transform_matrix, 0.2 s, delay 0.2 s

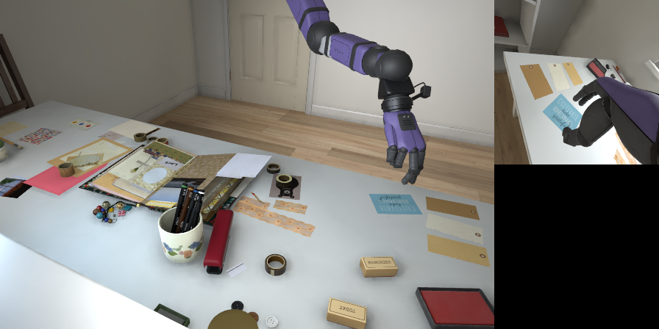R 509 521 83, -6 -4 -100, 82 57 -7, 56, tips 15 13 122, 23 83 123, 6 83 123, -8 31 78, -18 32 70. Base. Camera 1269 508 511, -76 -39 -52, -45 89 -1
matrix: -0.572 0.818 -0.057 0.509 0.820 0.571 -0.040 0.521 0.000 -0.069 -0.998 0.083; gripper: 0.056; thumb: 0.015 0.013 0.122; index: 0.023 0.083 0.123; middle: 0.006 0.083 0.123; ring: -0.008 0.031 0.078; little: -0.018 0.032 0.070
base: 0.000 0.000 0.000

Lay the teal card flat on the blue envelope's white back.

matrix: -0.573 0.818 -0.056 0.510 0.820 0.571 -0.039 0.521 0.000 -0.069 -0.998 0.042; index: 0.023 0.084 0.123; middle: 0.007 0.083 0.123; ring: -0.008 0.032 0.078; little: -0.017 0.032 0.071
